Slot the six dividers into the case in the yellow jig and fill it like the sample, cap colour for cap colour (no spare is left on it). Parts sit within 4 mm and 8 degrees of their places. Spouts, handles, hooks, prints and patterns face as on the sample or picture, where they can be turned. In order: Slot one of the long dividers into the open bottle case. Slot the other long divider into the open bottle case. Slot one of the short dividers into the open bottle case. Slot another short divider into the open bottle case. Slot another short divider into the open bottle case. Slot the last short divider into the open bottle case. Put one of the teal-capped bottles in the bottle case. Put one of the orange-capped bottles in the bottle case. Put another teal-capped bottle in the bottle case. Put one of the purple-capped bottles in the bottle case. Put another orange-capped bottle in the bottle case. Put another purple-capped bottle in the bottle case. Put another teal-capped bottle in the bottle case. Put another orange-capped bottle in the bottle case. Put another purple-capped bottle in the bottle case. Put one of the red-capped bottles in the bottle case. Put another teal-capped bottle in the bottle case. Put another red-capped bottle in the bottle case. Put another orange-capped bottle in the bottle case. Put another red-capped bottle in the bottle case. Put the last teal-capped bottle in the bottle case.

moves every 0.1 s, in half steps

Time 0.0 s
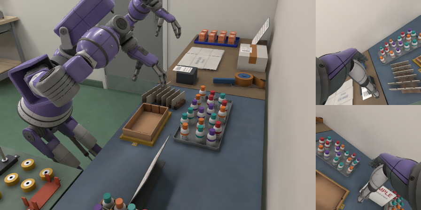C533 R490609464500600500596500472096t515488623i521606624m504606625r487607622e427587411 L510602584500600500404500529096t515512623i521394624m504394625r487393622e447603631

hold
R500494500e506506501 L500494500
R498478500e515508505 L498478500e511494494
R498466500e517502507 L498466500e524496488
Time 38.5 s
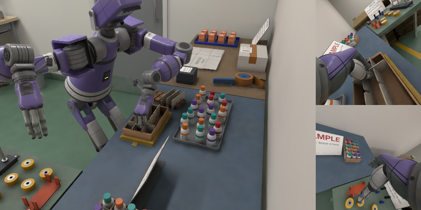C533 R407619411500600500541500409096t515488623i521606624m504606625r487607622e342605472 L478675480500600493534506594000t516460624i524448625m504448625r490457556e530621566

L500506500
hold
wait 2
Lt500488496i498506498m501506497
L500506500t500499500i500501500m500501500
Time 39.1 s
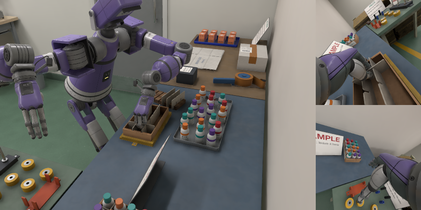C533 R407619411500600500541500409096t515488623i521606624m504606625r487607622e342605472 L478675480500600493534507594000t516460624i524448626m504448625r490457556e530621567

Lt500501500i500499500m500499500
Lt500501500i500498500m499498500
Lt500502499i500498499m499498499
L500498500i500497500m499497500
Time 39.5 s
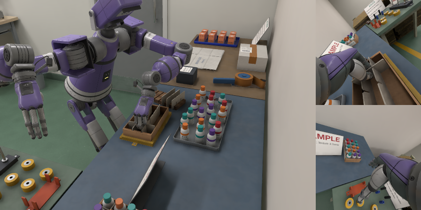C533 R407620411500600500541500409096t515488623i521606624m504606625r487607622e342605472 L478676480500600493534506594002t515463624i524446626m504446625r490457556e530622566

L500484500t500509500i500490500m500491500r500502504
L500468503i500490500m501490500r500501505
L509446517m502492500r500501505
L516432535500502500500r500501505e520450531
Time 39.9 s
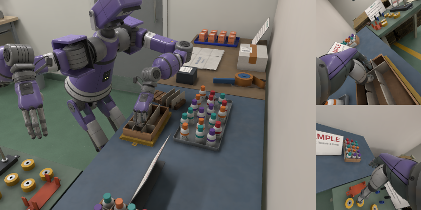C533 R407620411500600500541500409096t515488623i521606624m504606625r487607622e342605472 L478671481500600493534506594018t515470624i524437625m504437625r490458560e532618568

L522446549500514500500r500501505
L526466556500526500500m501499500r500501504
L525484552501534501500
L523494545503538500500
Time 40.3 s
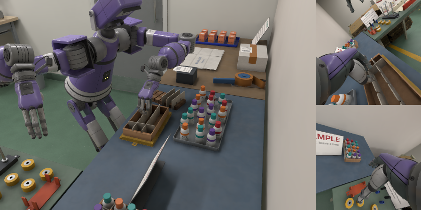C533 R407619411500600500541500409096t515488623i521606624m504606625r487607622e342606471 L483661492499600493548507588022t515472624i524435625m506435625r490459566e536611579

L520498542503540500500
L519500541503538500500
L520500539503538500500
L520502539501538499500
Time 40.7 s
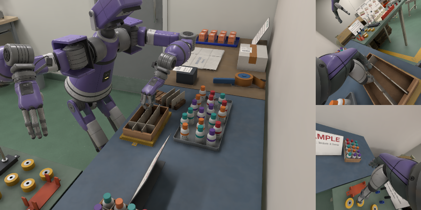C533 R407619411500600500541500409096t515488623i521606624m504606625r487607622e342606471 L488660501498600495570505571022t515472624i524435625m506435625r490459566e537612586

L519500541501538499500
L519500541501538499500
L519500538501540499500
L520502539501540499500
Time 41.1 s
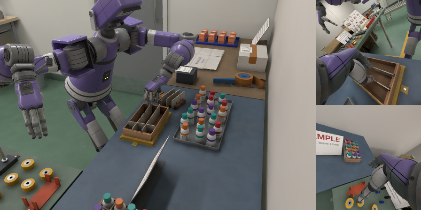C533 R407619411500600500541500409096t515488623i521606624m504606625r487607622e342606471 L492660510497600496587504549022t515472624i524435625m506435625r490459566e538615590

L519502541503538500500e500498506
L519500541504538499500
L519498538503538497500
L520500539501538499500
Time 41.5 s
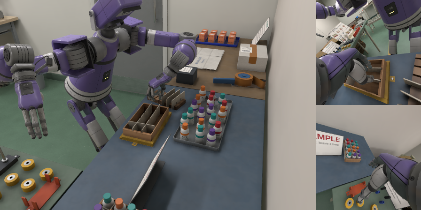C533 R407619411500600500541500409096t515488623i521606624m504606625r487607622e342605472 L496660518497600498597503522022t515472624i524435625m506435625r490459566e538615592

L519502541501538499500
L519500541501538499500
L519500541500538497500
L519500538500538497500
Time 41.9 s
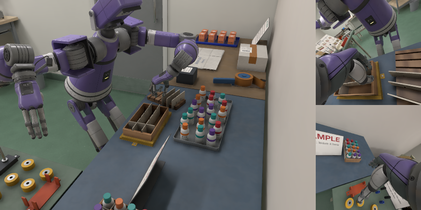C533 R407619411500600500541500409096t515488623i521606624m504606625r487607622e342605472 L500660527498600499600502495022t515472624i524435625m506435625r490459566e538615594

L517500539501538499500e501490504
L517500539501538499500
L519498541501538499500
L519500541501538499500
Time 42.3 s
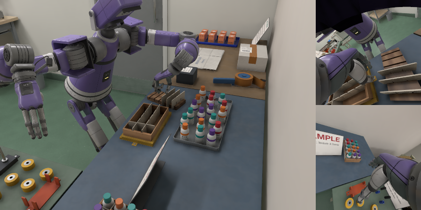C533 R407620411500600500541500409096t515488623i521606624m504606625r487607622e342605472 L504660536498600499594501466022t515472624i524435625m506435625r490459566e538614595

L519500541501536499500
L520502545500536497500
L525508555500528497500
L530516563501520499500e498498551
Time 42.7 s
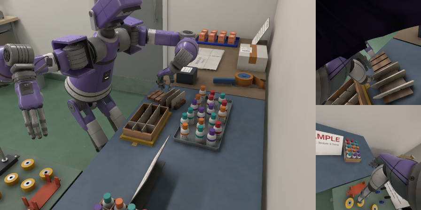C533 R406620411500600500541500409096t515488623i521606624m504606625r487607622e342605471 L508661545500600499583500444022t515472624i524435625m506435625r490459566e538614600

L522524546501510499500
L510526521
L501518504
hold
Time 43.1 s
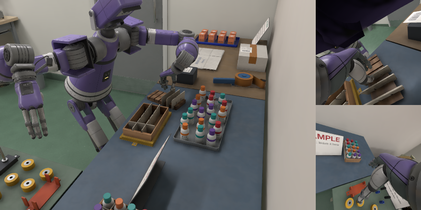C533 R407619411500600500541500409096t515488623i521606624m504606625r487607622e342605472 L511665552500600500580500440022t515472624i524435625m506435625r490459566e537615605

hold
L500500500
L500502500t500497500i500503500m500502500
L500512500t500495500i500505500m500505500
L500522500
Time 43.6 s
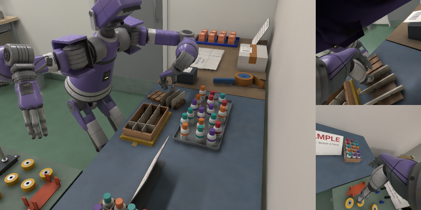C533 R407619411500600500541500409096t515488623i521606624m504606625r487607622e342605472 L511667552500600500581500441018t516470624i524437625m506436625r490459566e537616605

L500526500t499495500i500505500m500505500
L500524500t499496500i500505500m500505500
L500520500t500496500i500505500m500505500
L500514500t500496500i500505500m500505500
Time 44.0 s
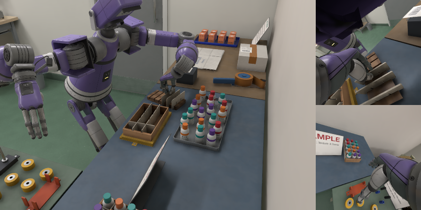C533 R407619411500600500541500409096t515488623i521606624m504606625r487607622e342605472 L511672552500600500580500441006t515464624i524443625m506443625r490459566e537618605

L500508500t500495500i500505500m500505500
Lt500495500i500505500m500505500
Lt500499500i499502500m500501500
Lt501494498i499503499m500502499
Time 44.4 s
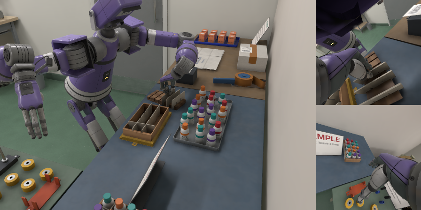C533 R407619411500600500541500409096t515488623i521606624m504606625r487607622e342605472 L511672552500600500580500441000t515462625i524447626m506447626r490459566e537619605

L501500499t501489495i498504497m500503497r500500497
L501496499t502486495i498506497m499505497
L500484500t501488495r500500497
L499468499t501488496i499507498m499506498r500500497
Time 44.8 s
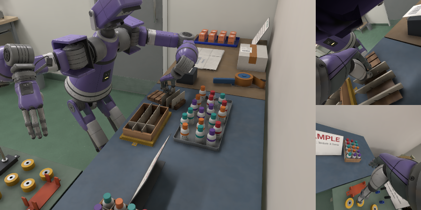C533 R407620411500600500541500409096t515488623i521606624m504606625r487607622e342605472 L511671552500600500580500441000t515460624i523447625m506447625r490459563e537618605

L494442489e506470489
L488426478500498500500m500506497r500500497e507462476
L481434459501490501500
L475456448500478503500r500499497
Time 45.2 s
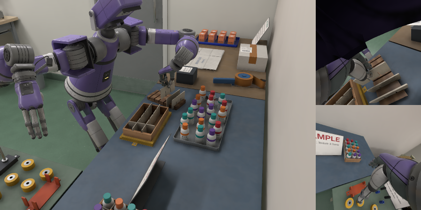C533 R406620411500600500541500409096t515488623i521606624m504606625r487607622e342606471 L509658547500600500582500443000t515461624i524448626m506447625r490459560e538612601

L477476449500470503500
L481488462500466503500
L483494466499462501500r500499498
L484498468499460501500
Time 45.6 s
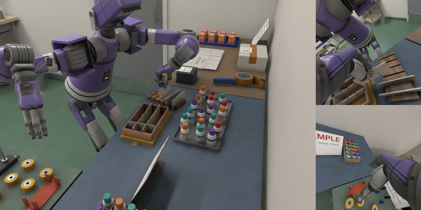C533 R407619411500600500541500409096t515488623i521606624m504606625r487607622e342606471 L505655538499600500594501465000t515461624i524448626m506447625r490458557e538612597

L485498466499462501500e500496503
L485498466499462501500e500494503
L484498468499462501500e500498503
L484498468499462501500e500504503
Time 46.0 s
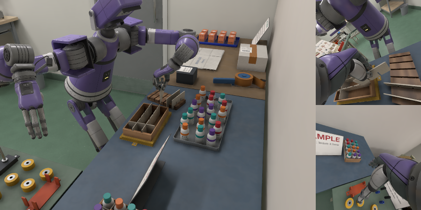C533 R407620411500600500541500409096t515488623i521606624m504606625r487607622e342605472 L501654531498600499600502492000t515461624i524448626m506447625r490458556e538611597

L484498465497462503500e500500503
L484498465497462503500
L484498468499462501500
L484498468497462500500
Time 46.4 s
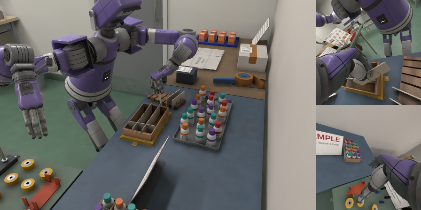C533 R407619411500600500541500409096t515488623i521606624m504606625r487607622e342605472 L498654524497600498598503520000t515461624i524448626m506447625r490458556e538611597

L483498466497462500500
L483496466497462500500
L483496466497462503500e500488497
L485498466497462503500
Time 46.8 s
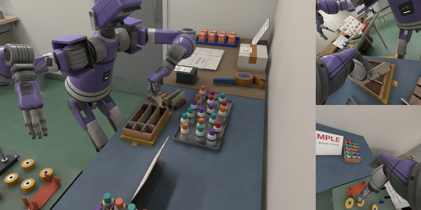C533 R407619411500600500541500409096t515488623i521606624m504606625r487607622e342605472 L494653516498600496588504547000t515461624i524448626m506447625r490458556e538610597

L484498468497462500500
L483498466497462500500
L483498466497462500500
L483498466497462500500
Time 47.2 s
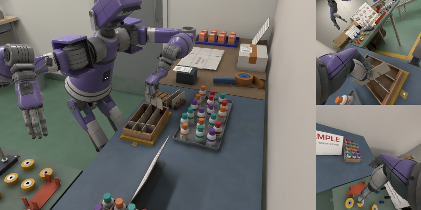C533 R407620411500600500541500409096t515488623i521606624m504606625r487607622e342605472 L491653509499600494572505569000t515461624i524448626m506447625r490458556e538607595

L483496466497462500500
L483498466497462500500
L483498466497462500500e497480469
L481500465499464501500e495482462
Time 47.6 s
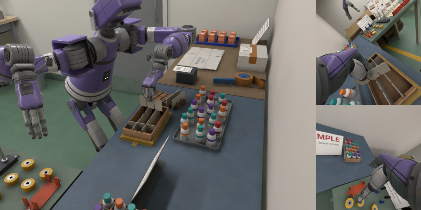C533 R407620411500600500541500409096t515488623i521606624m504606625r487607622e342605472 L487652502502600492550506586000t515461624i524448626m506447625r490458556e538603589

L477502452499470501500t502488496i498507497r500499500
L472508442497478500500
L480518455499486499500
L490524479
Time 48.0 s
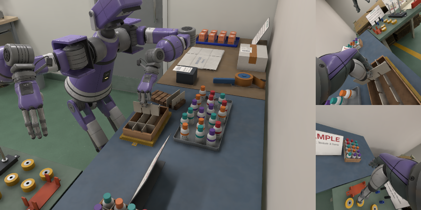C533 R406620410500600500541500409096t515488623i521606624m504606625r487607622e342606471 L482654491503600492535506593000t515461624i524448625m506447625r490457556e536604577

L497518494
hold
hold
hold
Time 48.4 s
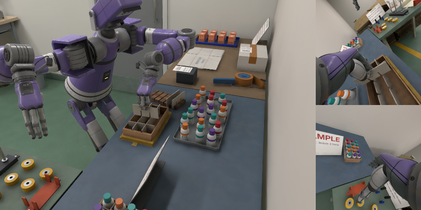C533 R407619411500600500541500409096t515488623i521606624m504606625r487607622e342606471 L482657491503600492535507594000t515461624i524448625m506447625r490457556e536605576

L497500500
L493502501499496501500
L493504501499494501500
L496506501
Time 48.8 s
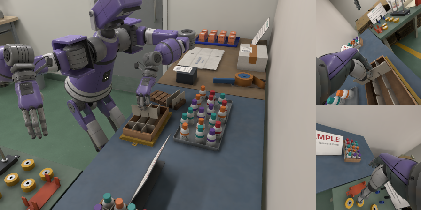C533 R407619411500600500541500409096t515488623i521606624m504606625r487607622e342606471 L481657491503600491532507594000t515461624i524448625m506447625r490457556e536606576

L500508500
L500512500
L501512499
L501512499
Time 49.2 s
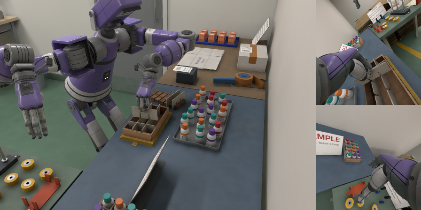C533 R407619411500600500541500409096t515488623i521606624m504606625r487607622e342606471 L481659491503600491532507594000t515461624i524448625m506447625r490457556e535608576

L500512500
L500512500
L499508501
L496506501
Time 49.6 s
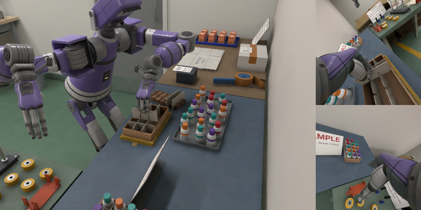C533 R407619411500600500541500409096t515488623i521606624m504606625r487607622e342606471 L481661491503600491532507594000t515461624i524448625m506447625r490457556e535609576

L496504501
L500506500503500503500
L503508500503500506500
L506506497501500507500
